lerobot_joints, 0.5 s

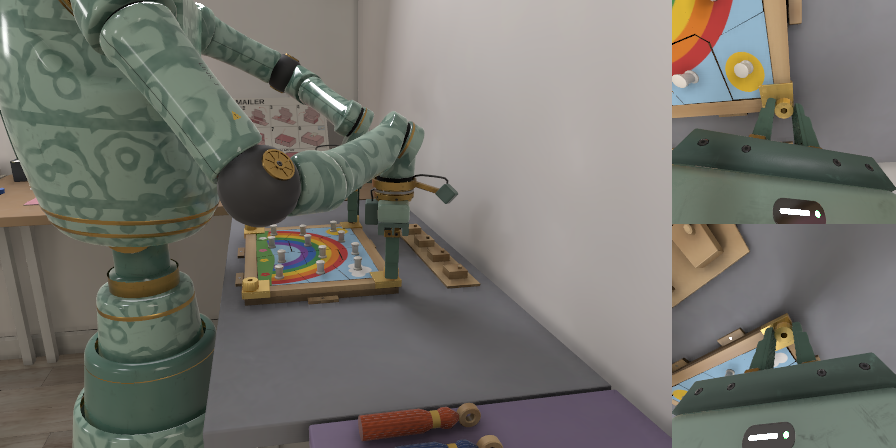R joints 37 26 -49 96 83 -122 103, 433 -164 44, -1 0 -100, -25 -97 0, 24. L joints 71 35 -97 97 92 -85 -106, 430 158 45, -1 0 -100, 30 95 -1, 25. Torso joints 371. Base. Camera 224 -918 357, 15 95 -29, 99 -16 -1
{"right_j1.pos": 37.3, "right_j2.pos": 26.3, "right_j3.pos": -49.4, "right_j4.pos": 95.9, "right_j5.pos": 82.9, "right_j6.pos": -121.7, "right_j7.pos": 103.4, "right_grip.pos": 22, "left_j1.pos": 70.7, "left_j2.pos": 35.0, "left_j3.pos": -97.2, "left_j4.pos": 96.6, "left_j5.pos": 91.5, "left_j6.pos": -85.2, "left_j7.pos": -106.4, "left_grip.pos": 23, "t1.pos": 370.9, "forward.pos": 0.0, "left.pos": 0.0, "turn_left.pos": 0.0}

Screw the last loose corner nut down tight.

{"right_j1.pos": 35.1, "right_j2.pos": 24.3, "right_j3.pos": -46.2, "right_j4.pos": 95.7, "right_j5.pos": 81.3, "right_j6.pos": -124.5, "right_j7.pos": 150.0, "right_grip.pos": 0, "left_j1.pos": 70.0, "left_j2.pos": 35.2, "left_j3.pos": -96.3, "left_j4.pos": 96.2, "left_j5.pos": 91.5, "left_j6.pos": -85.3, "left_j7.pos": -154.0, "left_grip.pos": 0, "t1.pos": 372.2, "forward.pos": -0.1, "left.pos": -0.1, "turn_left.pos": 0.0}
